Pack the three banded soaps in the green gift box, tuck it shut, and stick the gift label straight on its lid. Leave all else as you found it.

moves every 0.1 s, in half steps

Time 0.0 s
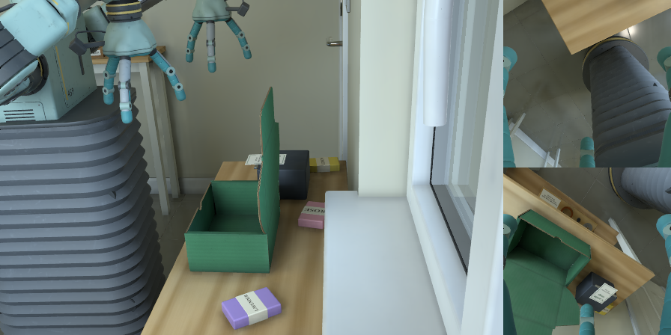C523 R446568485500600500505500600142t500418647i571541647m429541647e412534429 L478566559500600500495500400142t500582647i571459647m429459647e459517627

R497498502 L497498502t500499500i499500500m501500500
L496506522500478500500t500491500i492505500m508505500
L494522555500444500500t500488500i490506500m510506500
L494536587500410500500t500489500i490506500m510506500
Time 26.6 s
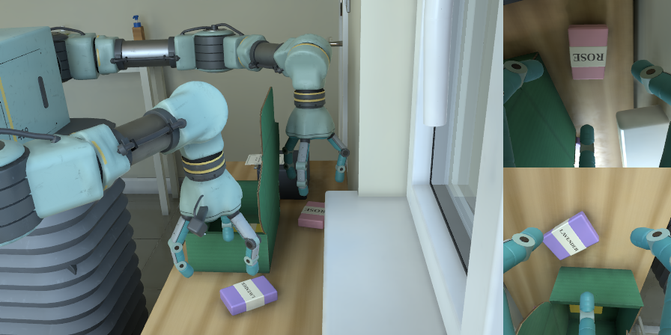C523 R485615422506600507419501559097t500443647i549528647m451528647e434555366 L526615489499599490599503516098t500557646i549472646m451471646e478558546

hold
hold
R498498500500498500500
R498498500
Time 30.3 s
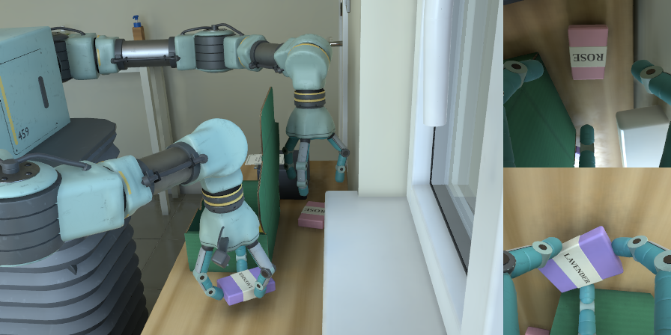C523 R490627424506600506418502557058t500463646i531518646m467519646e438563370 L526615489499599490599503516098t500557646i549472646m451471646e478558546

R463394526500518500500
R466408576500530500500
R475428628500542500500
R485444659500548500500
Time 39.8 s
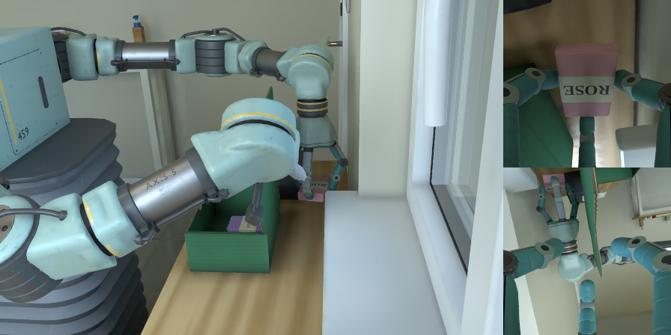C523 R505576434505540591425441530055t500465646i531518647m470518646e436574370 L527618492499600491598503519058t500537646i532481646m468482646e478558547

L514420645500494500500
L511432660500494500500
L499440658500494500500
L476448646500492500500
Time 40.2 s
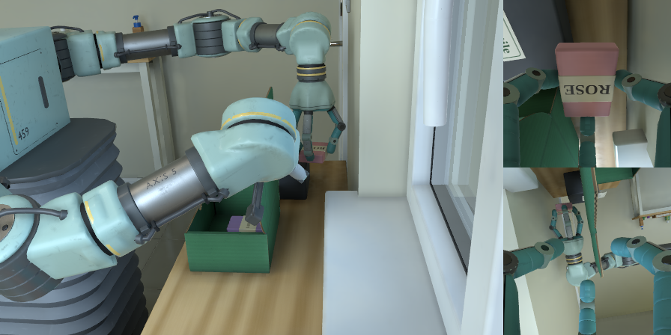C523 R505576434505540591425441530055t500465646i531518647m470518646e436574370 L529607514500600491598502522058t500537646i533481646m468482646e475551564

L443456623500492500500e457486621
L407466599500492500500i488509496m511506497e449496623
L372476573500494500500e439508626
L351484550500492502500
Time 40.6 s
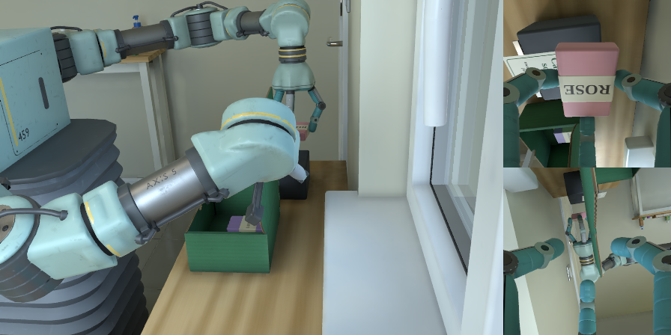C523 R505576434505540591425441530055t500465646i531518647m470518646e436574370 L519601530500600491597502526058t500537646i533482646m469482646e467549584

L341490525
L350496496500492502500
L370504461500492502500
L398510426500492502500
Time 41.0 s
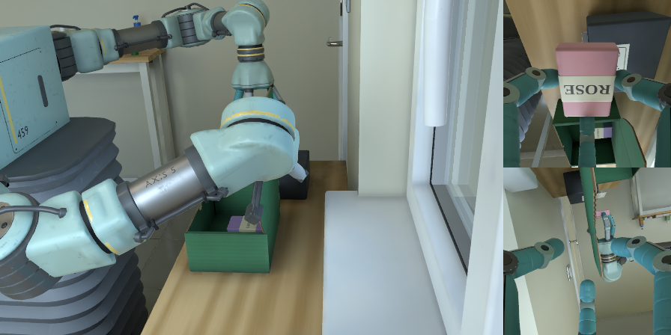C523 R505576435505541591425441530055t500465646i531518647m470518646e436573370 L497600532501600491596502530058t500537646i533482646m469482646e459551596

L430516388500492502500
L456520356500492500500
L473522333
L482524323500494500500i489510496m510507497
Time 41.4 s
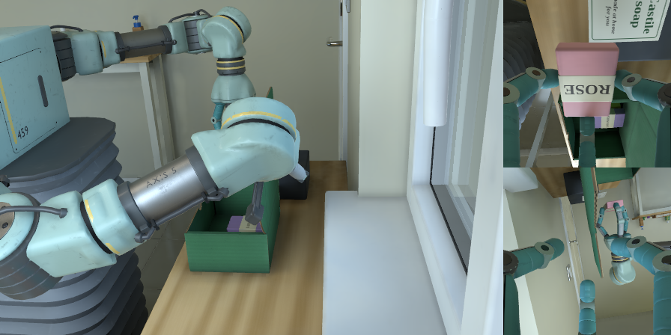C523 R505576435505541591425441530055t500465646i531518647m470518646e436573370 L489603517500600491594502533058t500537646i533482646m469482646e467555585

L486524319500492500500
L488522316
L492518316498492500500
L493514334498494500500
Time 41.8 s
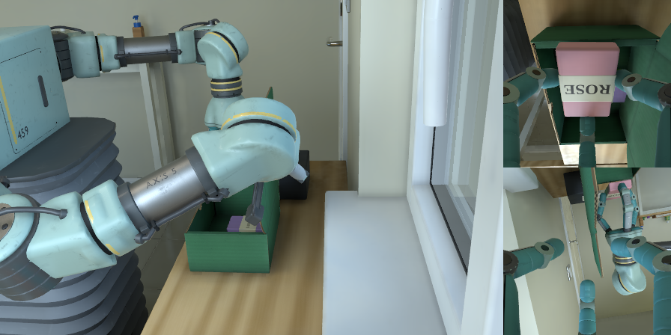C523 R505576434505541591425441530055t500465646i531518647m470518646e436573370 L487607486500600492593503537058t500537646i533482646m469482646e476557560

L494508384
hold
hold
hold
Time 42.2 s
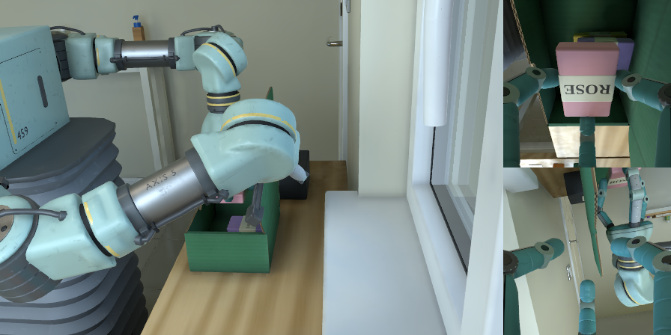C523 R505576434505540591425441530055t500465646i531518647m470518646e436573370 L487609471500600492592503538058t500537646i533482646m469482646e478558546

hold
hold
hold
hold
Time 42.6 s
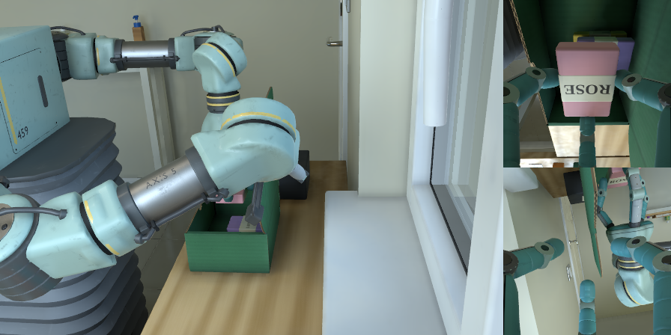C523 R505576434505540591425441530055t500465646i531518647m470518646e436573370 L487609471501600491592503538058t500537646i533482646m469482646e478558546

R496496500
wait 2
R496496502
Lt500489497m509507498
hold
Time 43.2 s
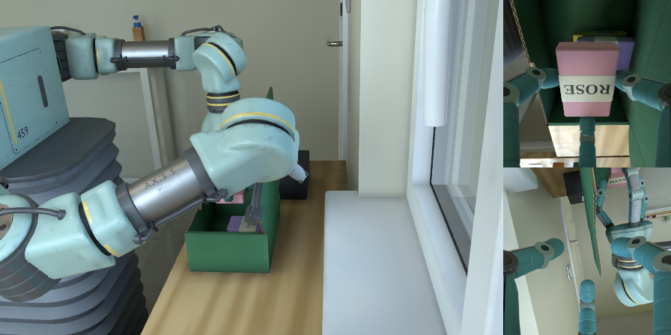C523 R505576434505540591425441530055t500465646i531518647m470518646e435573370 L487609471501600491592503538058t500537646i533482646m468482646e478559546

hold
L500526502
L500554504500498500500
L500574504
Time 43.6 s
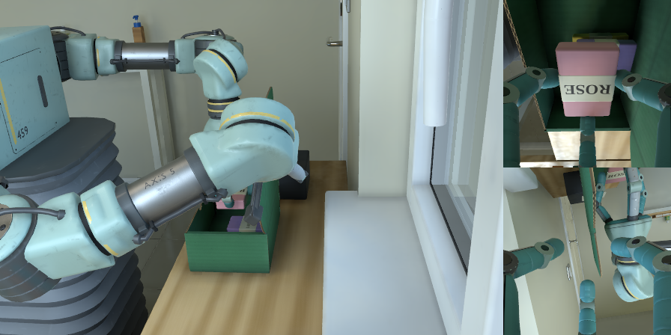C523 R505576434505540591425441530055t500465646i531518647m470518646e435573370 L487613471501600491592503539058t500538646i533482646m468483646e478560546

L500572504
L498558504
L498542502
L498524502500500498500
